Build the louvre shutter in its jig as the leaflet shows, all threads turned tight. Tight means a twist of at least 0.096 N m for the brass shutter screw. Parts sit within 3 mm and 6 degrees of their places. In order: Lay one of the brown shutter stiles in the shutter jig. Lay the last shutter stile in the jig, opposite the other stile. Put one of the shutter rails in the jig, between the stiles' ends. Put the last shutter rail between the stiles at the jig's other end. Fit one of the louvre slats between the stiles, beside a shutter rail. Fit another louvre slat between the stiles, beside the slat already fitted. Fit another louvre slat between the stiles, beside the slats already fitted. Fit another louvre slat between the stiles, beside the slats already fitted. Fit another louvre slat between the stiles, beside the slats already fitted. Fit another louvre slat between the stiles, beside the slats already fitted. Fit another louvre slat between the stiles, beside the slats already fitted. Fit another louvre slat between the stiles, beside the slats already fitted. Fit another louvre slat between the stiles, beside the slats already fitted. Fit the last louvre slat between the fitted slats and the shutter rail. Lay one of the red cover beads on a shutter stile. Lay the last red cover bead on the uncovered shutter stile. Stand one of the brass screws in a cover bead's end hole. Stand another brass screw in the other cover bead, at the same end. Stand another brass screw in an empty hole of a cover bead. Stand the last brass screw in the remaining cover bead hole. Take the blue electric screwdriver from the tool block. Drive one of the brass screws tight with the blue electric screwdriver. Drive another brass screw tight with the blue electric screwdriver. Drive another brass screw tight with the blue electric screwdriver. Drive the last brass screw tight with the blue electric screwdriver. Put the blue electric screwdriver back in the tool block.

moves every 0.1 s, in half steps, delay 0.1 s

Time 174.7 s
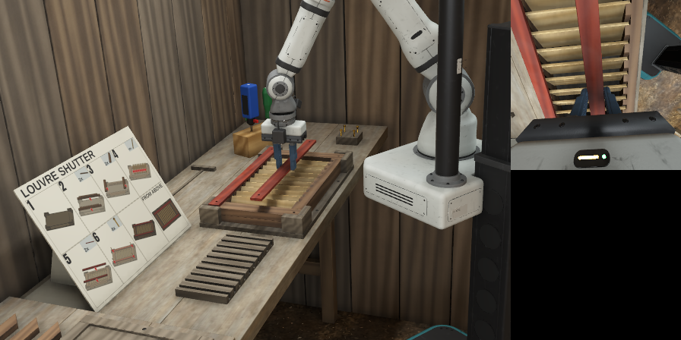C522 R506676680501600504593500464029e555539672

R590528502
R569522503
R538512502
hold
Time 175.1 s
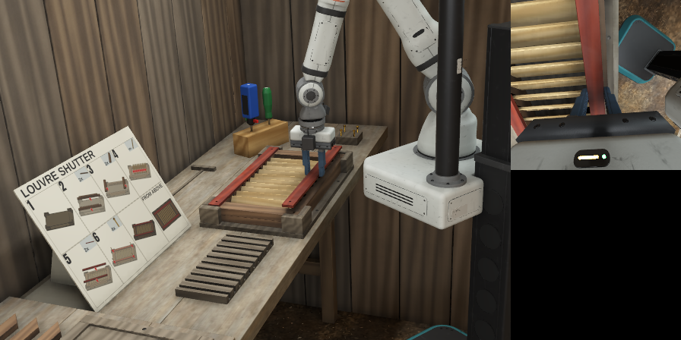C522 R524682681501600504593500464029e558537673

hold
hold
R500508500501500499500
R500516497504500499500
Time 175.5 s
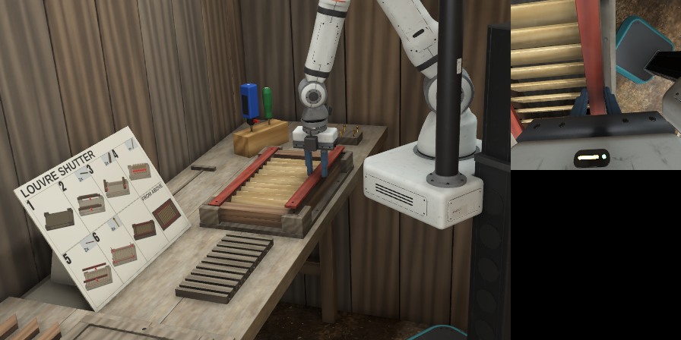C522 R526682681502600504593500463029e558537673

R499514493
R497506491503500500500
R499500493
R499500493
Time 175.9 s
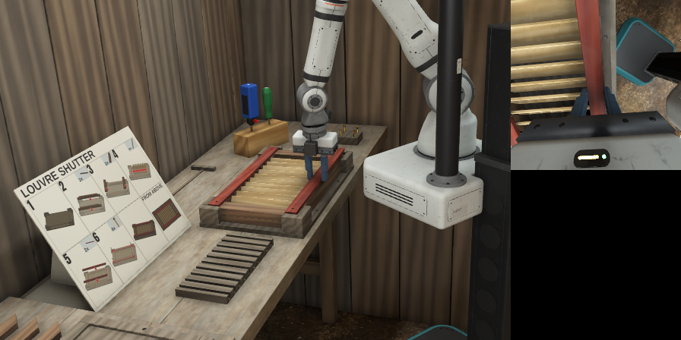C522 R526685680502600507593500463029e556539672

R499504496499500501500
R500508497496500501500
R500510497496500501500
R501508499496500501500
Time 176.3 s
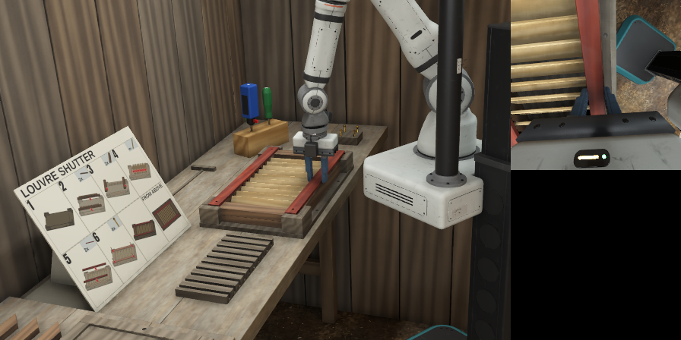C522 R526686679502600505593500463029e555539672

R503504500
R506506500
hold
hold
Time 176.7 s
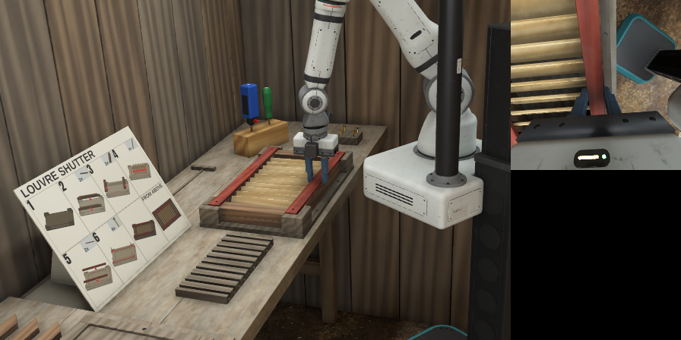C522 R526686679501600504593500463029e554539673

hold
R503494500
R503482500
R496480496
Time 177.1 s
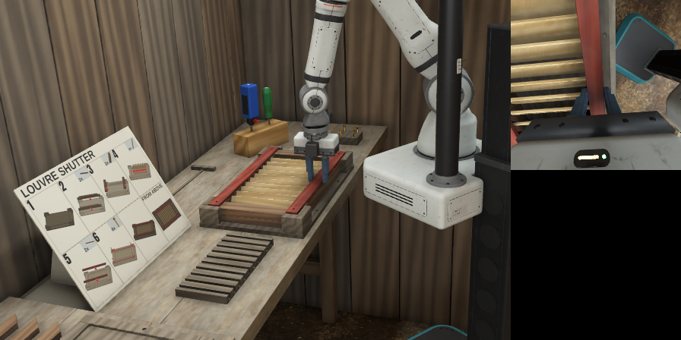C522 R526685679501600504593500463029e555539673

R492486491
R490494493
hold
hold
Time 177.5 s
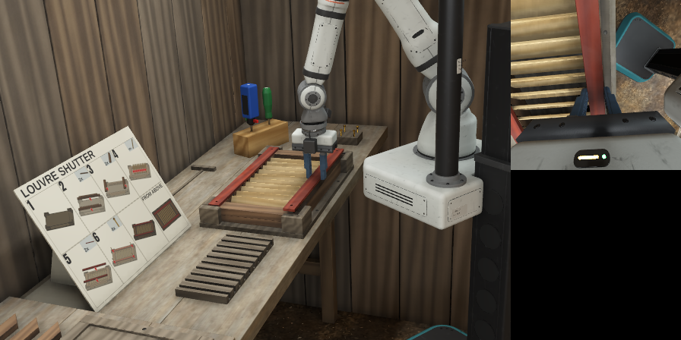C522 R525683678501600504593500463029e557537672

hold
R501506501499500501500
R503512503496500501500
R504510507494500503500
R504504510
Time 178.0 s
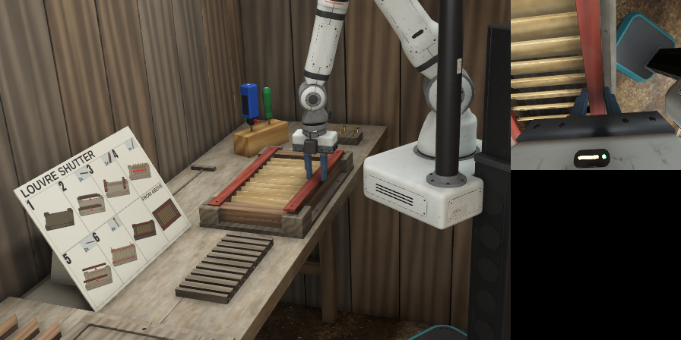C522 R525684678501600503593500463029e556538673

R505500509
R504502504
R503506503500500500500
R503510503501500499500
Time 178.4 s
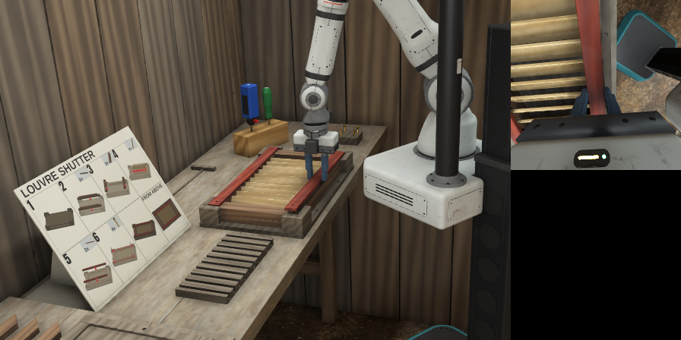C522 R526685680500600501593500464029e556538674

R503510503504500499500
R504508502
R504506499501500499500
R506506497
